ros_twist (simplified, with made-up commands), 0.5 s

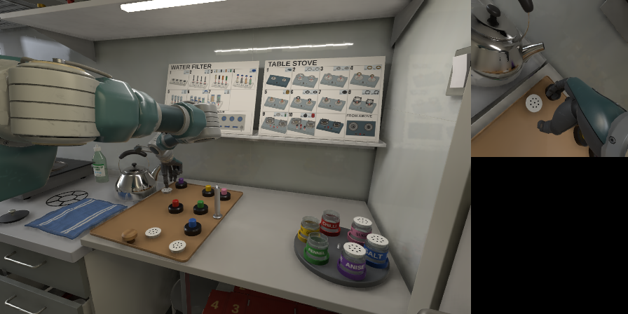R 653 70 921, -1 0 -100, 97 23 -1, 58, tips 15 10 125, 23 83 126, 6 84 126, -10 40 66, -22 39 59. Base. Camera -174 -502 1303, 92 29 -27, 31 -95 0

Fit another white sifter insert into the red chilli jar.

twist: {linear: {x: 0.006, y: 0.029, z: -0.032}, angular: {x: -0.01, y: 0.01, z: 0.02}}
gripper: {position: 0.058}
thumb: {thumb_x: 0.000, thumb_y: 0.000, thumb_z: 0.000}
index: {index_x: 0.000, index_y: 0.000, index_z: 0.000}
middle: {middle_x: 0.000, middle_y: 0.000, middle_z: 0.000}
ring: {ring_x: 0.000, ring_y: 0.000, ring_z: 0.000}
little: {little_x: 0.000, little_y: 0.000, little_z: 0.000}
cmd_vel: {linear: {x: 0.000, y: 0.000}, angular: {z: 0.000}}
